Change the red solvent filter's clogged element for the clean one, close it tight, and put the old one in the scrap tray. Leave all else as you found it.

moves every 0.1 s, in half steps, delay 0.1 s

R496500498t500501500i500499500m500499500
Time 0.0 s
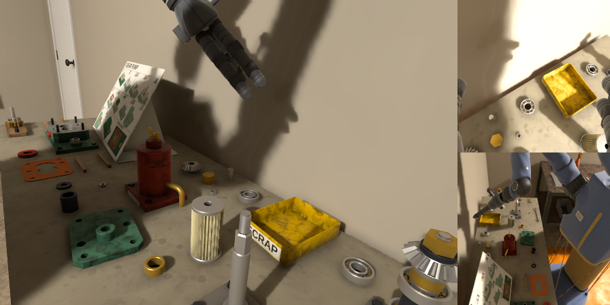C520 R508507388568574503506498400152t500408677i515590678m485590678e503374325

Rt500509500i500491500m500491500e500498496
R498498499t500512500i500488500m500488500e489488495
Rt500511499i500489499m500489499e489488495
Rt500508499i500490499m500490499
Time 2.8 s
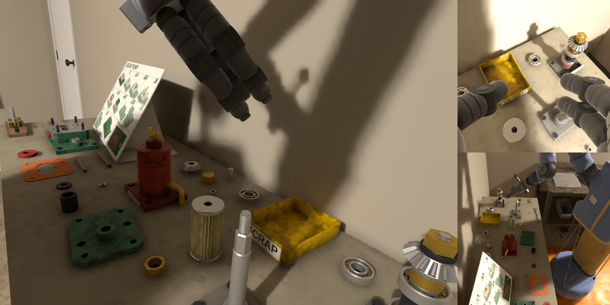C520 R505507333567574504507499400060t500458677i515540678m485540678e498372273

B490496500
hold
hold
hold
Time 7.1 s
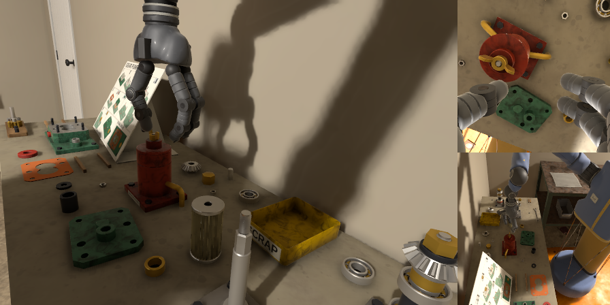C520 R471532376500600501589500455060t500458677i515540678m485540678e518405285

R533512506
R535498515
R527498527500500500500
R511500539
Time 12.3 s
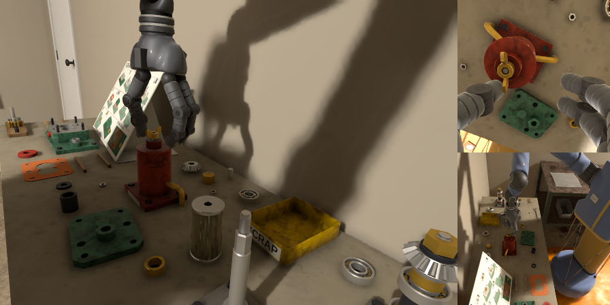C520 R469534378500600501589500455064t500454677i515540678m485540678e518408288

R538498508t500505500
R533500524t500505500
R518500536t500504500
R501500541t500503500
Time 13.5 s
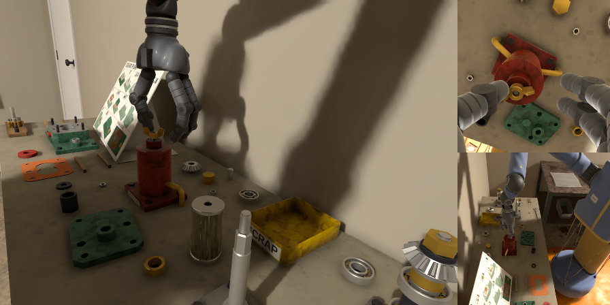C520 R468534386500600500589500455060t500458676i515540678m485540678e513407294

R514500460
R527502469
R535500484t500502500
R538500499t500503500
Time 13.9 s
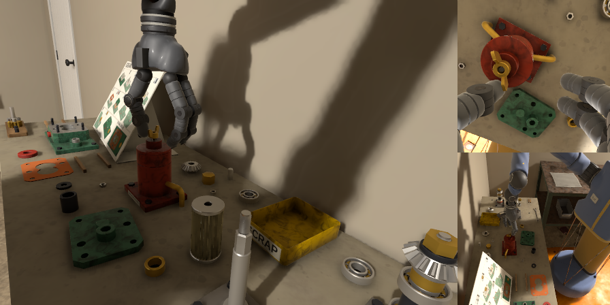C520 R470534377500600501589500455064t500454677i515540678m485540678e518408287

R535500515t500504500
R526500529t500504500e493500514
R510500539t500502500e482498527
R493500541
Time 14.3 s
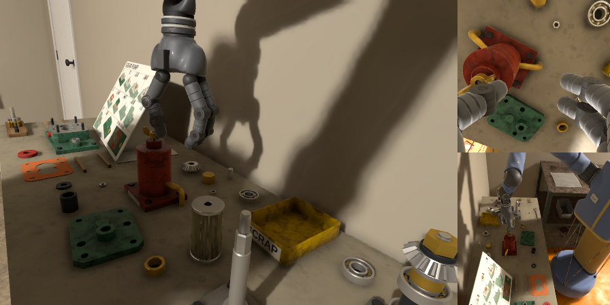C520 R478534380499600500589501455060t500458677i515540678m485540678e519408286

R477500536
R467498526
R459500510
R456500493
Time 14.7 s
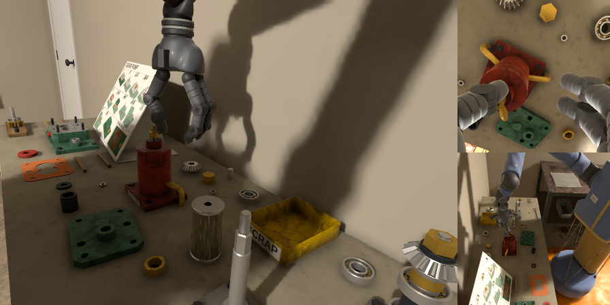C520 R476534387500600500589500455059t500458677i515540678m485540678e514408293

R463500476
R473500466
R489500461
R498500463
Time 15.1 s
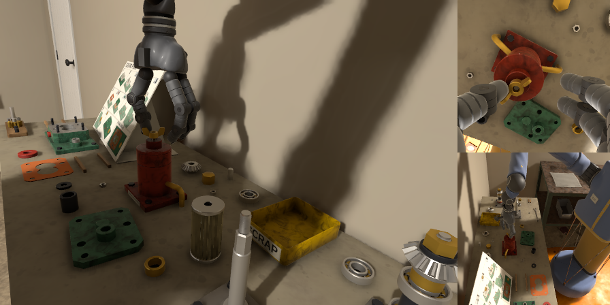C520 R467534384500600500589500455059t500458677i515540678m485540678e514408293

R494502490
R482504522e483498525
R473506540
R473504540
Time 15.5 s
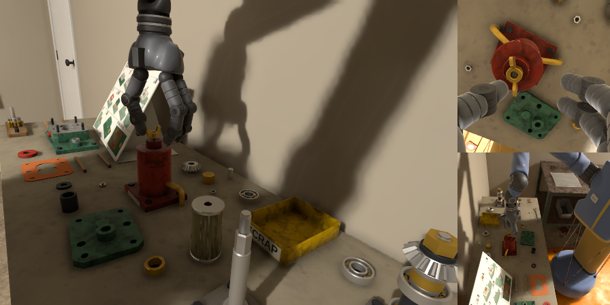C520 R466534381500600501589501455059t500458677i515540678m485540678e514408292

R485502521
R494500504
hold
hold
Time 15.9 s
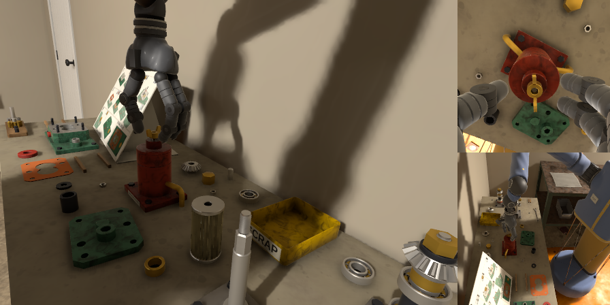C520 R463535387500600500589500455059t500458677i515540678m485540678e511408297

R497502501t500504500i500496500m500496500
R497504501t500512500i500488500m500488500
Rt500512500
Rt500512500i500488500m500488500
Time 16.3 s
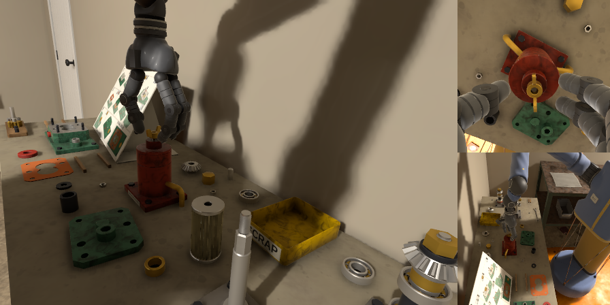C520 R463535387500600500589500455055t500461677i515538678m485538678e511408298

Rt500504499i500497500m500497500
Rt500513496i500490498m500490498
Rt500502500i500499500m500499500
Rt500511497i500492498m500492498
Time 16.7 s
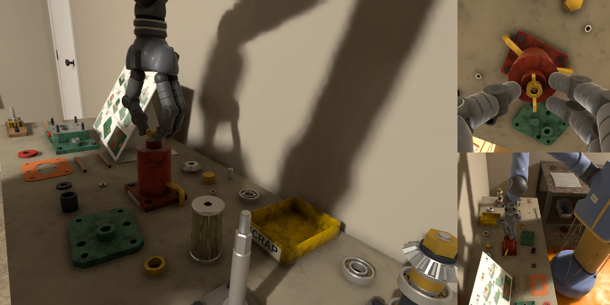C520 R463535387500600500589500455027t500475675i515525678m485525678e511408297

Rt500501502i500497501m500497501
Rt500501502
Rt500495502i500498501m500498501
Ri500496500m500496500
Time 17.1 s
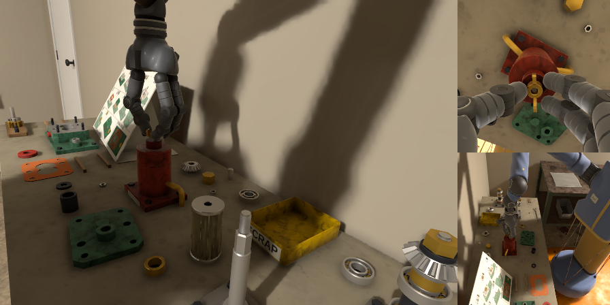C520 R463535387500600500589500455017t500480676i515520678m485520678e511408297

Ri500495500m500495500
Ri500496500m500496500
Ri500496500m500496500
Ri500496500m500495500
